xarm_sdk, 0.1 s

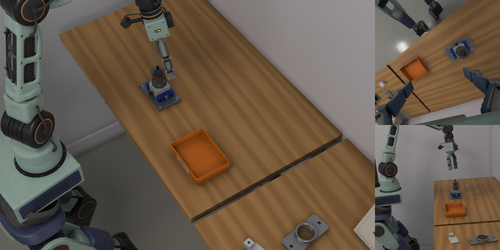R 475 -44 231, 4 -21 -98, 45 87 -17, 138. Camera -272 -1069 1499, 39 49 -78, 76 -65 -3
arm.set_servo_cartesian([474.6, -44.4, 231.4, -170.0, 7.7, 153.9])
arm.set_gripper_position(850)

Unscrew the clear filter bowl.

arm.set_servo_cartesian([481.6, -24.1, 227.4, -173.9, 7.9, 139.5])
